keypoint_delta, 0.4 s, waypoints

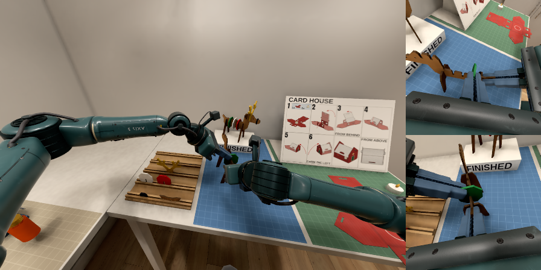R 107 339 335, -9 64 76, 99 1 12, 3. L 86 311 373, 75 65 9, 12 0 -99, 3. Base. Camera 430, 0 52 86, 100 0 0

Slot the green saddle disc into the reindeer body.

R500500500505500500496500499 L501518500498501504499501496
